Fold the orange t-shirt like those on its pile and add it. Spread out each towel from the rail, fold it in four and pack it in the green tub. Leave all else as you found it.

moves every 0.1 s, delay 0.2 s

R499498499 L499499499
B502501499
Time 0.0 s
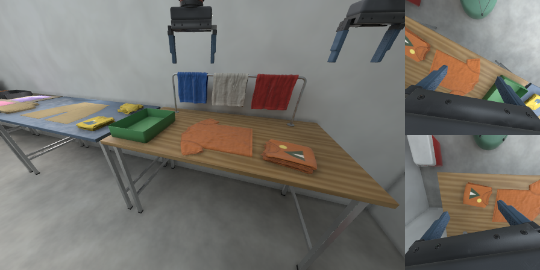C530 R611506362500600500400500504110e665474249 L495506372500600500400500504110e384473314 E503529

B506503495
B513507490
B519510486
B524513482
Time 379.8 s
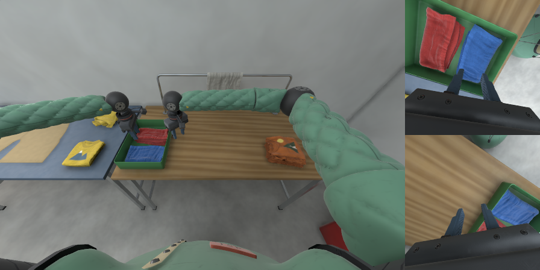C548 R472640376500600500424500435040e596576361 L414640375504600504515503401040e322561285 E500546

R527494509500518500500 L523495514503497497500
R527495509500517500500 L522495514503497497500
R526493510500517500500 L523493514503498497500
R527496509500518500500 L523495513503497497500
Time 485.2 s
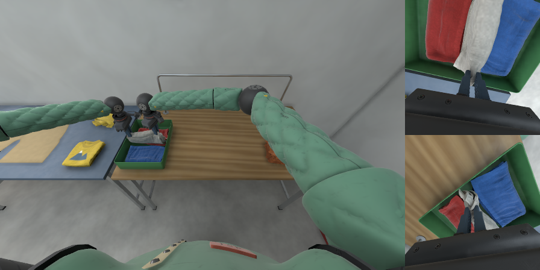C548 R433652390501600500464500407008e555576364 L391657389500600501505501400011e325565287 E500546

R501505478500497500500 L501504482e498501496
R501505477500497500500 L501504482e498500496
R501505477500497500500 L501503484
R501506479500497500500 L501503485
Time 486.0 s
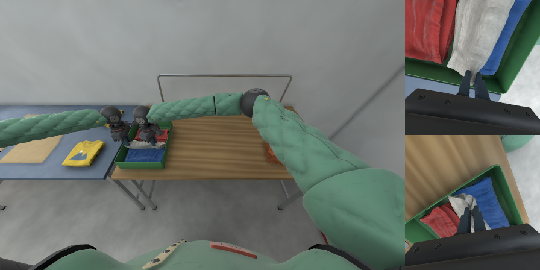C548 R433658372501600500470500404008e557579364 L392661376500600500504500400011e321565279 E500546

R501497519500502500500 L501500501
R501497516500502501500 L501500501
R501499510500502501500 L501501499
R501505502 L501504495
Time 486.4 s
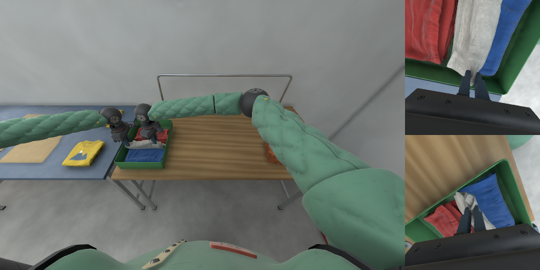C548 R433658379500600500468500405008e557579363 L392662376500600500504500400011e321565279 E500546

R500510496 L501507492
R501512492501498500500 L501509490
R501512490501497500500 L501510489
R501513487500497500500 L501510487
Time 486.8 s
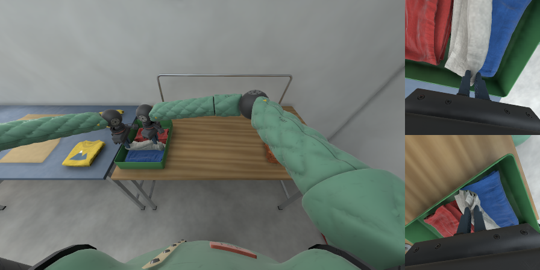C548 R433662379500600500467500406008e557581363 L392665374500600500504500400011e321566279 E500546

R501513485500497500500 L501510486
R501513485500497500500 L501510486
R501511487500497500500 L500508488
R502511488 L501507489
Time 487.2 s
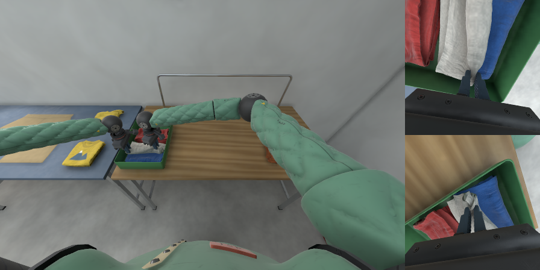C548 R433668374500600500471500404008e556584362 L392671369500600500504500400011e320567276 E500546

R501509490500498500500 L501507489
R501508491500498500500 L501506490
R501506492500498500500 L501504492
R501505494 L501502494
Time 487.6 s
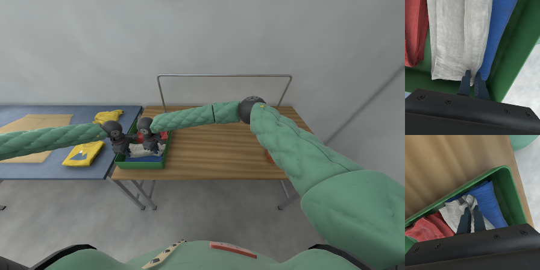C548 R433673370500600500473500404008e556587362 L392675364500600500504500400011e319568274 E500546

R501503496 L501501495
R501501498500499500500
hold
hold
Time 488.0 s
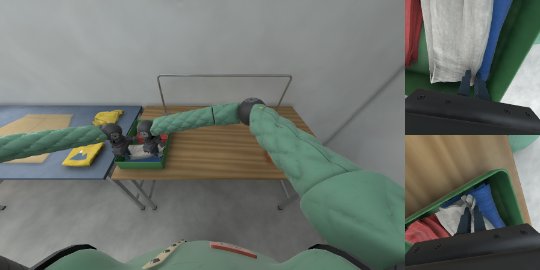C548 R433675368500600500475500403008e556588362 L392676363500600500504500400011e319569273 E500546

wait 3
R501499499500499500524 L500499498500499501521
R501499498500500500500 L500498498500500501500
R502498498 L501498498500500500500
hold
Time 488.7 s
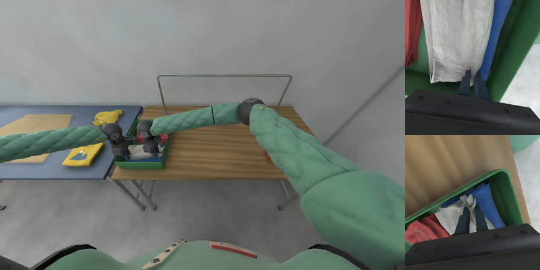C548 R433675368500600500475500403024e556588362 L392676362500600500505500400018e319569273 E500546

R501498499
L501498499
R501498498
R501496497 L501495498
R501493496 L501492497
R501489497 L501489497e500496502
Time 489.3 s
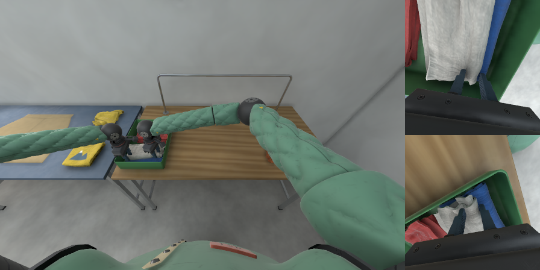C548 R433675367500600500475500403032e556588362 L392676362500600500505500400032e319569273 E500546

R501486498 L501486498e501494504
R501483499 L501483499e501496503
R501479499 L501479500
R501475499 L501475500
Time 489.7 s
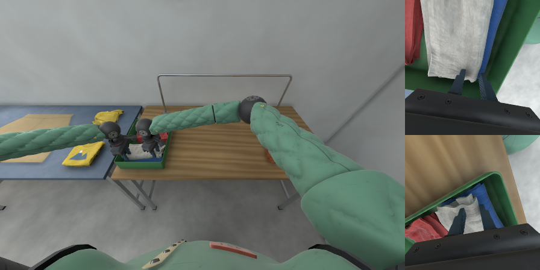C548 R433671367500600500475500403032e557586362 L392672362500600500505500400032e318567272 E500546

R501472499e496491502 L501471500
R501471499e498493501 L501471499
R501474499 L501474500
R501478500 L502478501
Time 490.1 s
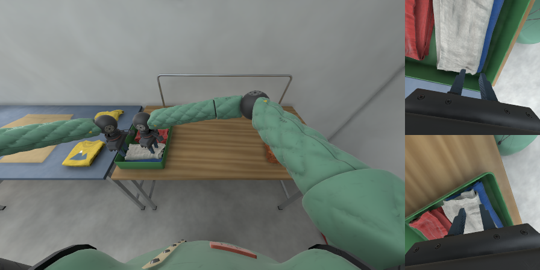C548 R433663367500600500475500403032e558581363 L392663362500600500505500400032e317564269 E500546

R501485500 L502485499
R501491500 L501491499
R501496499
hold
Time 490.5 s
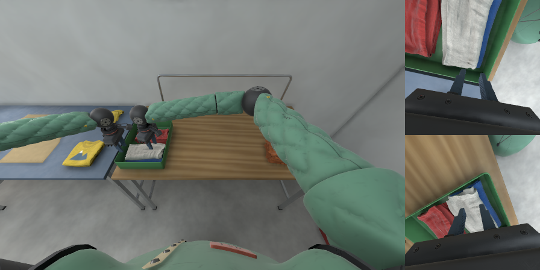C548 R433653367500600500475500403032e559577364 L392654362500600500505500400032e316562268 E500546

hold
R507489496500502500540 L501489495500501500540
R514478492500505500540 L502478490500501500540
R522468489501507500540 L503468485500502500540
R528464487501509500540 L503464482500503500540
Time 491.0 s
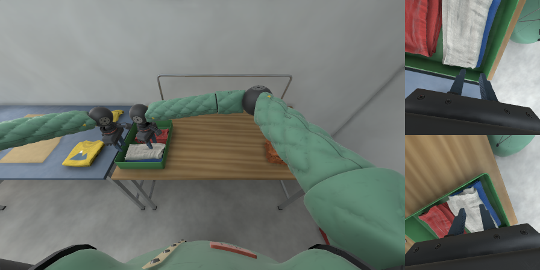C548 R434651366500600500474500404032e560576364 L392651362500600500504500400032e316562266 E500546

R532464486500510500521 L502466482500503501525
R533470487500509500500 L502472482500503500500
R535477488499510500500 L503478483500504500500
R537481487499511500500 L502483483500504500500
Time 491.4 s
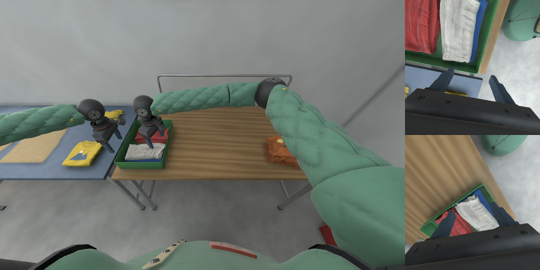C548 R445636362500600501462501408081e571568366 L393637355500600500500500400080e314559259 E500546

R540484486500511500500 L502485483500505500500
R542486486500511500500 L502486483500505500500
R543487486499511500500 L502487483499505500500
R545487485499512499500 L502488482499506500500
